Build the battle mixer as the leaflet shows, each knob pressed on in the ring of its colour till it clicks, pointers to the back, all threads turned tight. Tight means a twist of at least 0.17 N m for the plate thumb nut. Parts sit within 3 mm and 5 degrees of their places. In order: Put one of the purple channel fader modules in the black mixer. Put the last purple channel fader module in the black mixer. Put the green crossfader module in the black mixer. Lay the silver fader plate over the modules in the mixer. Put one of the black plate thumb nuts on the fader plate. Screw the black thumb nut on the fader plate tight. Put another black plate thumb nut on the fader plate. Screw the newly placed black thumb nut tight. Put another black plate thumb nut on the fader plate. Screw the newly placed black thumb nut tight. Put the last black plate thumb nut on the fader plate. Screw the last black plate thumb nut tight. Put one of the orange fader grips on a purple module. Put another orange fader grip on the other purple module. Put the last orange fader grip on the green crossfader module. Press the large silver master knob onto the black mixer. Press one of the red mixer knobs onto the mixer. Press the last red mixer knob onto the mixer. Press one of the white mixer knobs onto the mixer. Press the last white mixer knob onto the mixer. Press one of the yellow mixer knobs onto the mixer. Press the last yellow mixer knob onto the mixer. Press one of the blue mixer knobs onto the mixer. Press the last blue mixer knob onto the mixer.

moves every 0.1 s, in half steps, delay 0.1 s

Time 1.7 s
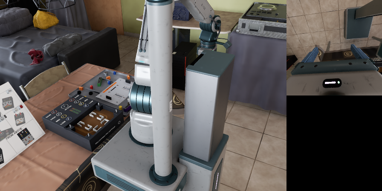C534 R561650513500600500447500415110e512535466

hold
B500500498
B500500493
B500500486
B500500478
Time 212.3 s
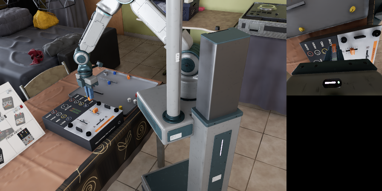C534 R420681516499600500577501436013e478555520

R489496384500490500500e484500435
R490508395500490500500e479510444
R491514418498492501500
R494510448498494501500
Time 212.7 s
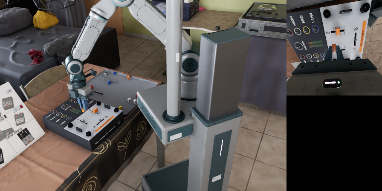C534 R417680491500600500582500443013e474555507

R498506472
hold
R499500498
hold
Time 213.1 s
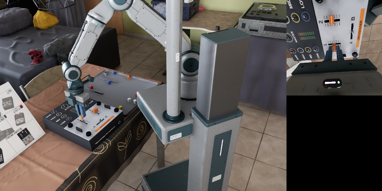C534 R417681483499600500583500445013e472557503

hold
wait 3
R503510501
R503518501
R500520500
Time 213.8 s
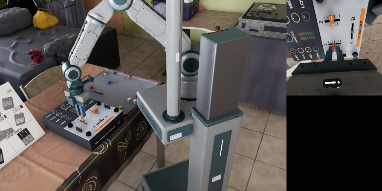C534 R417682483500600500583500445013e472557503

R500518500
R500518500
R500518500
R500510500
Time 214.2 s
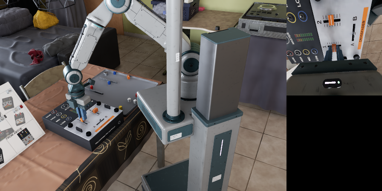C534 R417687483500600500583500445013e469560503

hold
hold
R500502500500500500522
hold
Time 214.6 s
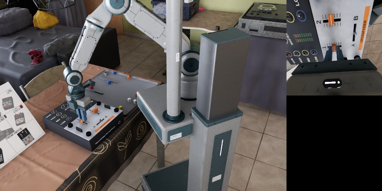C534 R417687483499600500583500445013e469560502

hold
hold
R502496499
R500486500
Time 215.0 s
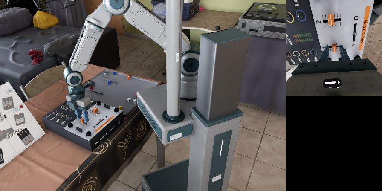C534 R417688483499600500583500445035e469560502

R501472502
R505454511
R511448524500502500500
R519468551500508500500
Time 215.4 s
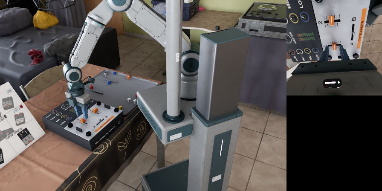C534 R417682484499600500583500445035e472556503

R527496580500512500500
R536514602499514498500
R540520612500516500500
R541522613500518500500
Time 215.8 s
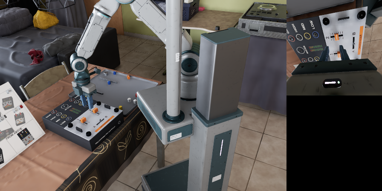C534 R423679500499600500579500438035e478552511

R541522615500518500500
R540522618502516499500
R541522615502516499500
R541522613500518500500
